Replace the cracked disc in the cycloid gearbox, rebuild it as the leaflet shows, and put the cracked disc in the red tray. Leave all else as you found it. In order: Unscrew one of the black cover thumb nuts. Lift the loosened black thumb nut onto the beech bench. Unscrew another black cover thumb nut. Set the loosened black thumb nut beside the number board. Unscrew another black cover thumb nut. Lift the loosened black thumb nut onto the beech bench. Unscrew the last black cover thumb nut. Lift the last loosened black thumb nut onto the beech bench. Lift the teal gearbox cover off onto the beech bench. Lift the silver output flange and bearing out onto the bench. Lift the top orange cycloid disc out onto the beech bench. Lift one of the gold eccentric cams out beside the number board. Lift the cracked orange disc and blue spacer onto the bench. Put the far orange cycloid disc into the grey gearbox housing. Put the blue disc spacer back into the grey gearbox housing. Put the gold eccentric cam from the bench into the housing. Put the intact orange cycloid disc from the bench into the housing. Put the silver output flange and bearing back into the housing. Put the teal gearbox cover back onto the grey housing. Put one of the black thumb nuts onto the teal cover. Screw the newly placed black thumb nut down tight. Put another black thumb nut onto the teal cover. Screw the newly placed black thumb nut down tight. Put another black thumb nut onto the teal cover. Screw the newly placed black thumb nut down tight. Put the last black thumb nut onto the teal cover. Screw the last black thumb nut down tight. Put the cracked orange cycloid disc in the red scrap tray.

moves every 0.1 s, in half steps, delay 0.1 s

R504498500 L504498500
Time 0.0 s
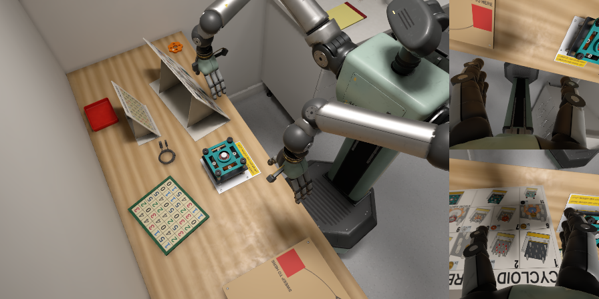C559 R477746483500600500560500420126t500425645i523574647m500574647r477574647e537654525 L543732367501600500440500580126t500576645i523426647m500426647r477426647e613643340

Ri500503499r500503499
Ri500511495r500511495
Ri500517491r500517491
Ri500519489r500519489
Ri500517489r500517489
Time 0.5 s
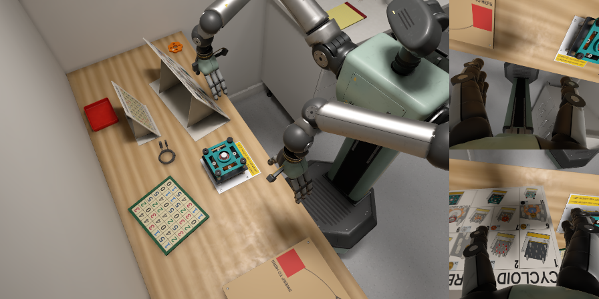C559 R478746483500600500560500420126t500425645i523585641m500574647r477585641e537654525 L543732367501600500440500580126t500576645i523426647m500426647r477426647e613643340

Ri500512491r500512491
Ri500509493r500509493
hold
hold
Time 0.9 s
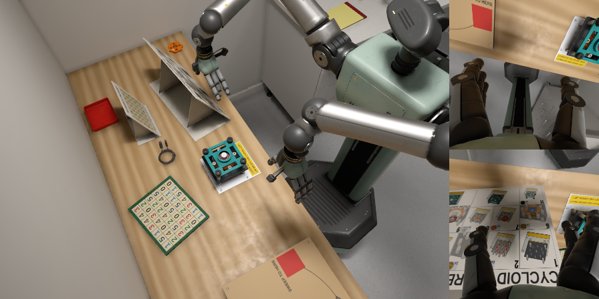C559 R478746483500600500560500420126t500424645i523601630m500574647r477601630e537654525 L543732367501600500440500580126t500576645i523426647m500426647r477426647e613643340

hold
R504498500500502500500
R506500503498504500500
R507500507498506500500
R511502509496508500500
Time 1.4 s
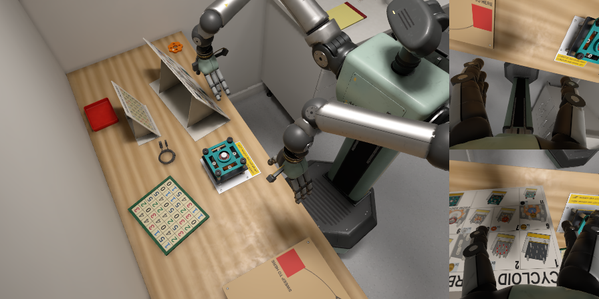C559 R478746483501600500558499419126t500424645i523603629m500574647r477603629e537654525 L543732367501600500440500580126t500576645i523426647m500426647r477426647e613643340

R513504511494510497500
R515506511494510497500e507510515
R517510512494512495500e508510517
R521512510492514495500e508516521
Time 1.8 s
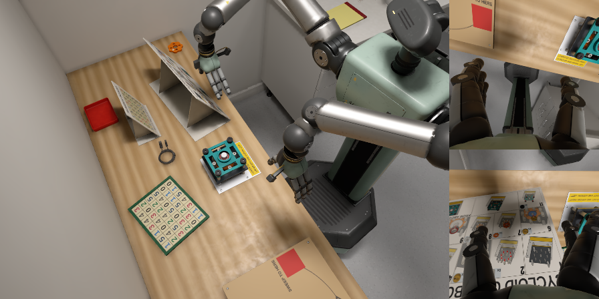C559 R480748486502600496552495415126t500424645i523603629m500574647r477603629e539657529 L543732367501600500440500580126t500576645i523426647m500426647r477426647e613643340

R523514510490516495500
R525516508491518493500
R528520505491518491500
R530522499489518491500
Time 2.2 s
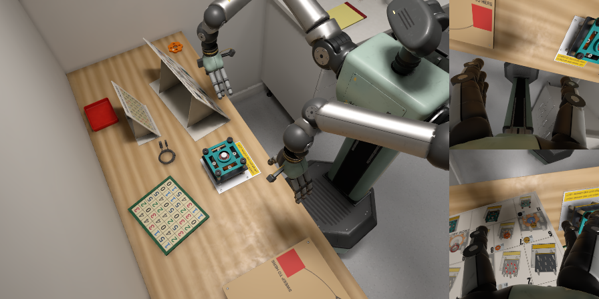C559 R485751487506599488540487409126t500424645i523603629m500574647r477603629e542661535 L543732367501600500440500580126t500576645i523426647m500426647r477426647e613643340

R531524493487518491500 L502500498
R533526487487518489500
R536528479487518487500e500550524
R537528471485516485500e498556524
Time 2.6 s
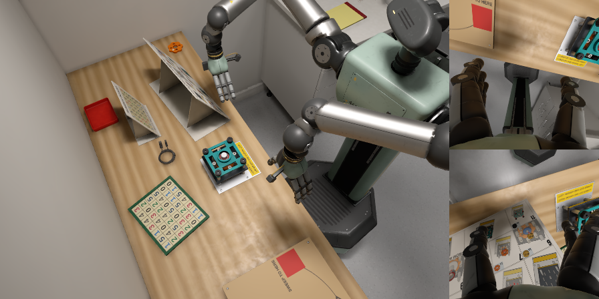C559 R491757485511597478526476407126t500424645i523603629m500574647r477603629e544669542 L543732367501600500440500580126t500576645i523426647m500426647r477426647e613643340

R540528464485514485500e494556518
R542528456486514483500e493558515
R543526448486512483500e489562511
R546522442488508481500e483560506
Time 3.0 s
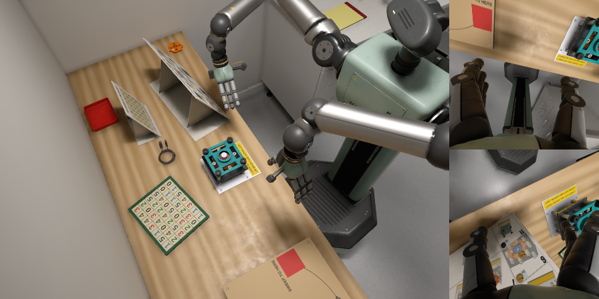C559 R499764476520592466512463408126t500424645i523603629m500574647r477603629e544681546 L543732367501600500440500580126t500576645i523426647m500426647r477426647e613643340

R546518438488506481500e478560496
R547514432490504481500e474556494
R549510428490502481500e471552483
R549504428494500483500e468546481
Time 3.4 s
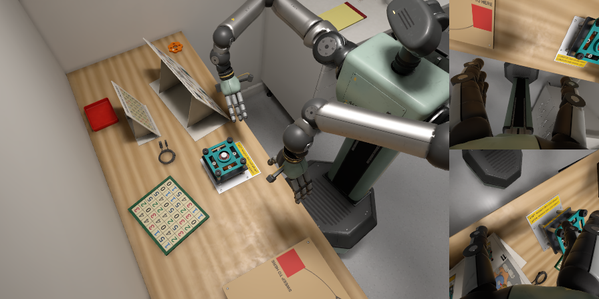C559 R509768462531585457502455411126t500424645i523603629m500574647r477603629e540693546 L543732367501600500440500580126t500576645i523426647m500426647r477426647e613643340

R551498426496498484500e464542473
R553494429498496484500
R552492435499494486500
R554490437501492488500e459522462 Le496502502
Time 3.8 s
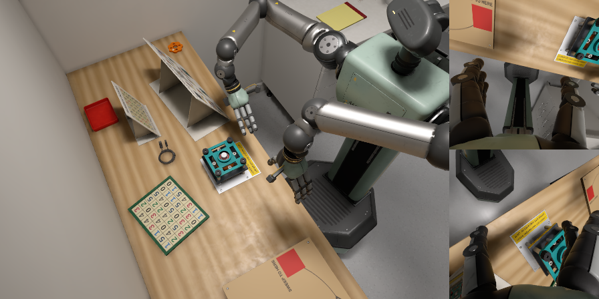C559 R520767447542579456498452412126t500424645i523603629m500574647r477603629e533701541 L543732367501600500440500580126t500576645i523426647m500426647r477426647e613643340

R554488443503492488500e462508460
R556484443507490491500e456500452 L504498500
R553484453511490493500e459494450
R548484464513490495500e460490452
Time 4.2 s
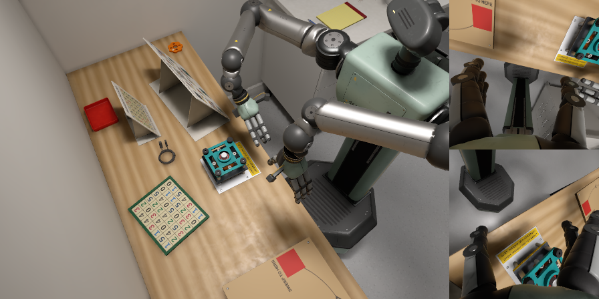C559 R531765435550578462501456410126t500424645i523603629m500574647r477603629e524704532 L543732367501600500440500580126t500576645i523426647m500426647r477426647e613643340

R545484472514490499500e464482450
R540486480516492501500e468474453
R533488487516494503500e474468459
R531488493518494504500e476464458
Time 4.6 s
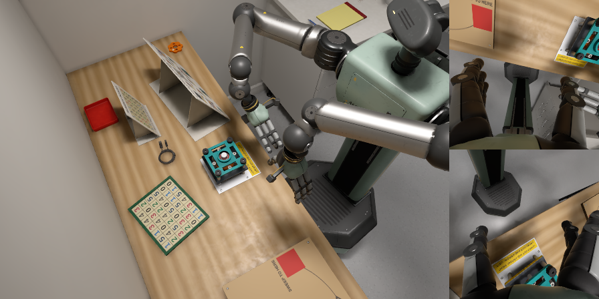C559 R539762430553581475506467406126t500424645i523603629m500574647r477603629e517700522 L543732367501600500440500580126t500576645i523426647m500426647r477426647e613643340

R526490498518496506500e482462460
R520492502517496508500e486458460
R516490505519498510500e488454461
R511490509519500510500e491456465
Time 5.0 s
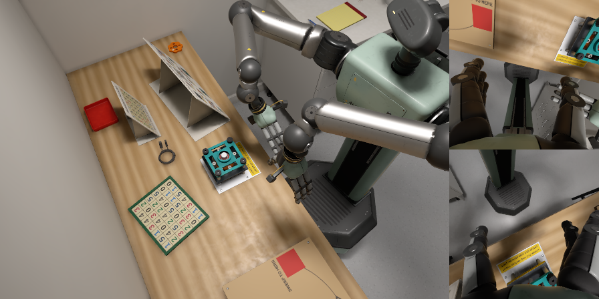C559 R544761430549586487511480403126t500424645i523603629m500574647r477603629e513692514 L543732367501600500440500580126t500576645i523426647m500426647r477426647e613643340

R509492513517500512500e497454470
R507492515517500512500e496458474
R502492516517502512500e500456476
R500492518515504511500e504460478
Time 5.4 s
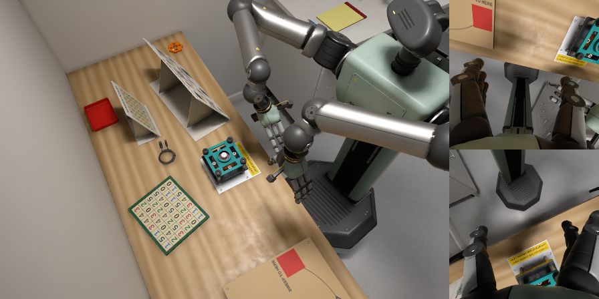C559 R545759433542591499511494401126t500424645i523603629m500574647r477603629e512683508 L543732367501600500440500580126t500576645i523426647m500426647r477426647e613643340

R499492516513504511500e506462482
R499492516513504509500e506464482
R499494514511504509500e505470484
R497494512509504509500e505472486
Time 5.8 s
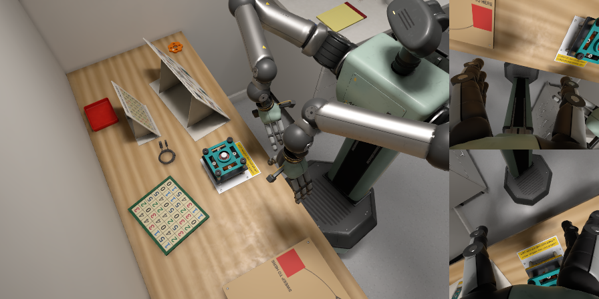C559 R543758437535593507508505400126t500424645i523603629m500574647r477603629e513674505 L543732367501600500440500580126t500576645i523426647m500426647r477426647e613643340

R497494512507502507500e505478488
R499494510508502505500e503482490
R499496508506502505500e503486492
hold
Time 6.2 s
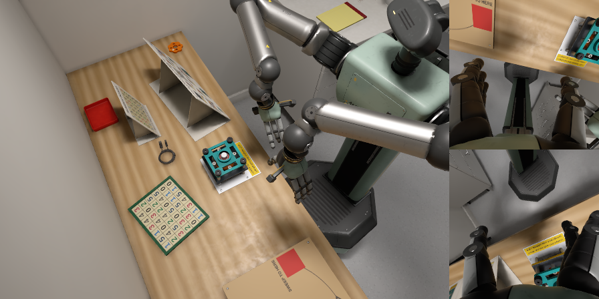C559 R542757440531594511505510401126t500424645i523603629m500574647r477603629e515669503 L543732367501600500440500580126t500576645i523426647m500426647r477426647e613643340

hold
R504498500
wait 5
R504496500
hold
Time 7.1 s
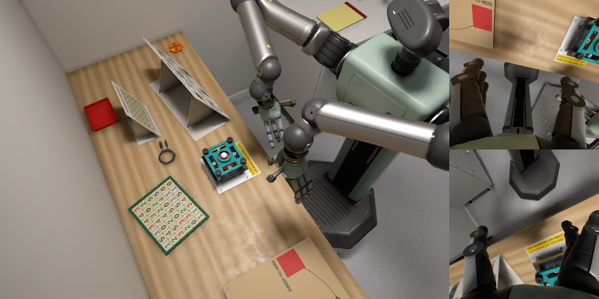C559 R542757440530595512505511401126t500424645i523603629m500574647r477603629e515668503 L543732367501600500440500580126t500576645i523426647m500426647r477426647e613643340

R504498498
hold
hold
R486490495502510504500t500503500m500497500 L517498486
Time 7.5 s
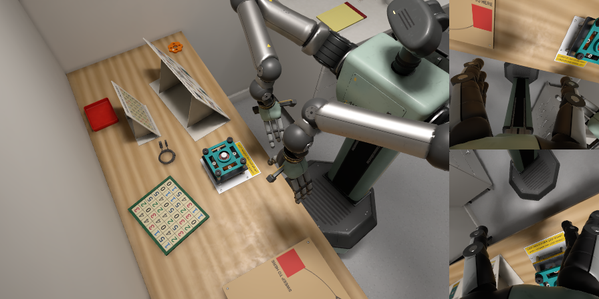C559 R542757440530595512505511401126t500424645i523603629m500574647r477603629e515668503 L543732367501600500440500580126t500576645i523426647m500426647r477426647e613643340

R465484489503520510500t500507500m500494500 L535498469
R438480480505532515500t500509500m500491500e505482488 L553498451
R416480472506542517500t500511500m500490500e510466479 L566500438
R404480469506548519500t500510500m500489500e507468472 L573500433
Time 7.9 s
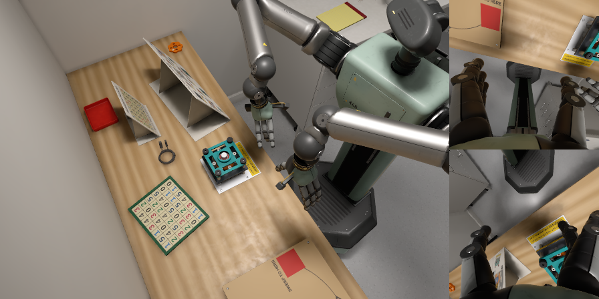C559 R531754437525596509486513402116t500432645i523603629m500566647r477603629e516666503 L551732359500600500440500580126t500576645i523426647m500426647r477426647e619642335

R402484469504548518500t500508500m500489500e501480470 L573500433
R398488470504548520500t500506499m500489499 L572498434
R400490473502548520500t500505499m500489499 L570498436
R400492471500550518500t500506500m500489500 L570500434
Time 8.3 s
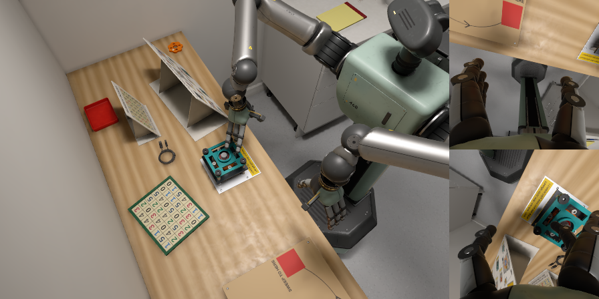C559 R509751430514599506450512414094t500441645i523603629m500553647r477603629e516661497 L566732345500600500440500580126t500576645i523426647m500426647r477426647e635642324

R401498469498550518500t500507500m500489500 L573500432e575510471
R400504469496550518500t500509500m500489500e490504459 L573500432e574510477
R402510471496548518500t500509500m500488500e488508459 L572498434500500500500e572514479
R412520474495544516500t500509499m500488500e485516462 L570498436e568518478
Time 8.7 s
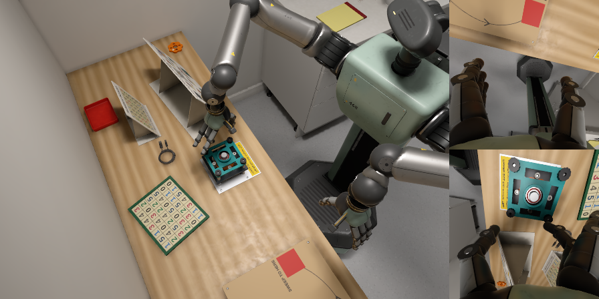C559 R487751424503600501421504439074t500448645i523603629m500540646r477603629e514662490 L581732330500600500440500580126t500576645i523426647m500426647r477426647e652645317

R430532479495540514500t500509499m500488500e481532472 L566498438e562518484
R459538488495528510500t500509500m500495500 L551500453
R484538497497516506500t500509500m500495500 L535498469
R496524500t500510500 L519498486
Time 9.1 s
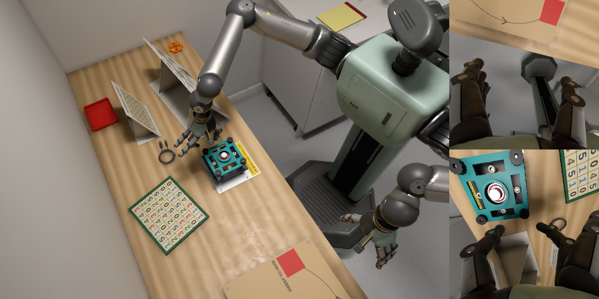C559 R474758420496600499408496460053t500458645i523603629m500529647r477603629e511667484 L593732318500600501440499580126t500576645i523426647m500426647r477426647e667649313

Rt500511500
R502498500498500502500t500501500
Rt500509499i500498501m500484496r500498501 L502498502
Rt500501500i500499500m500499500r500499500
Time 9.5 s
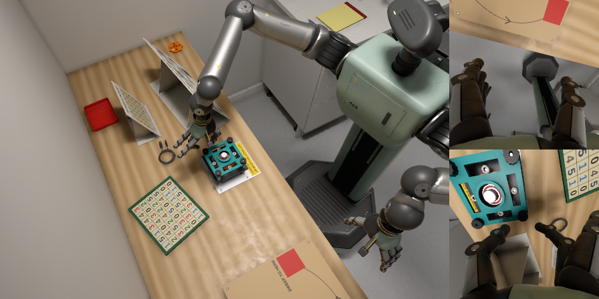C559 R473760419495600498408494462043t500466645i523603629m500526646r477603629e510669484 L595732317500600500440500580126t500576645i523426647m500426647r477426647e669650313

Rt500505500i500500499r500500499
Rt500504499i500501499m500501500r500501499
Rt500504500m500504501
R502500502 L504498502
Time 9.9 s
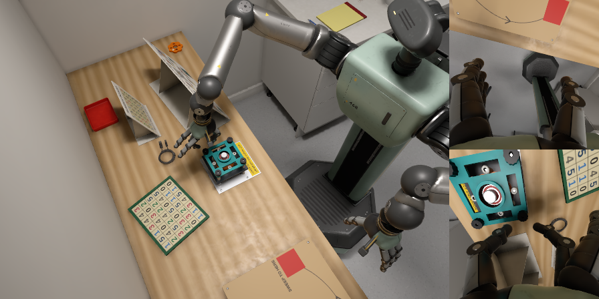C559 R473760419494600498408494462034t500471644i523602629m500522646r477602629e510669485 L595732317500600500440500580126t500576645i523426647m500426647r477426647e669650313

Ri500501500r500501500
R502498502
hold
hold
R500512500
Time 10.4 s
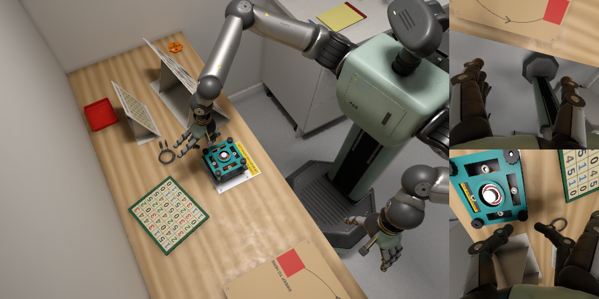C559 R473760420494600498408494462035t500473645i523603629m500525647r477603629e510669485 L595732317500600500440500580126t500576645i523426647m500426647r477426647e669650313

R500526498502500498500
R500536500
R500540500500500500500
R502534502
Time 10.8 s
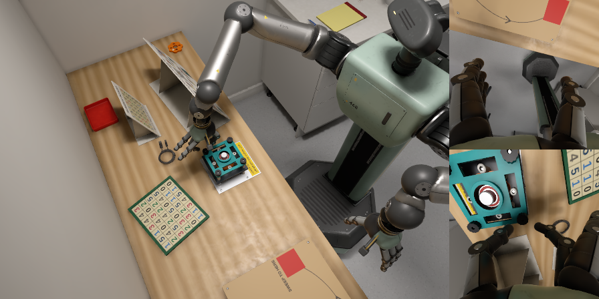C559 R473765419495600499408495462035t500473645i523603629m500526647r477603629e509671483 L595732317500600500440500580126t500576645i523426647m500426647r477426647e669650313

R502526502
hold
hold
R502498500 L502498500
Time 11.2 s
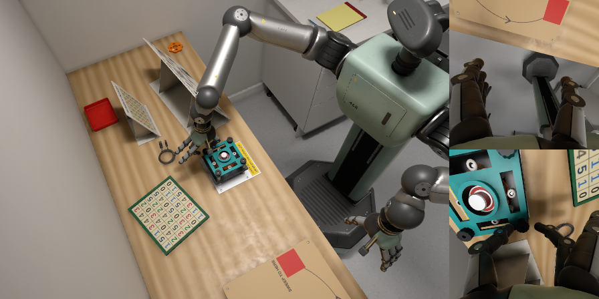C559 R473771419495600499408495462035t500473645i523603629m500526647r477603629e508675483 L595732317500600500440500580126t500576645i523426647m500426647r477426647e669650313

hold
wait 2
R504500500
hold
hold
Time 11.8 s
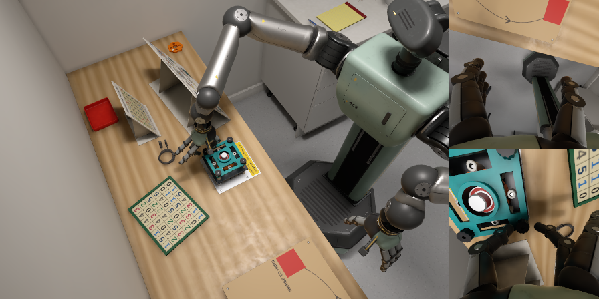C559 R473771419495600499408495462035t500473645i523603629m500526647r477603629e508675483 L595732317500600500440500580126t500576645i523426647m500426647r477426647e669650313

R502498500
hold
Rt500506500i500501499m500491500r500501499
Rm500488500
hold
Rm500493500
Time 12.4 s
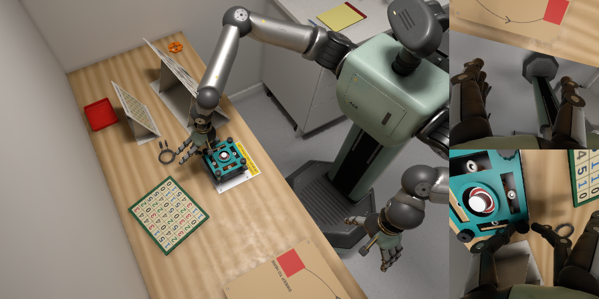C559 R473771419495600499408495462024t500477645i523604628m500518647r477604628e508675483 L595732317500600500440500580126t500576645i523426647m500426647r477426647e669650313

Rt500503500m500494499
Rt500505500m500490498
Rt500506501m500488497
Rt500508500m500485495
Rt500509499m500483494
Rt500509497m500482492
hold
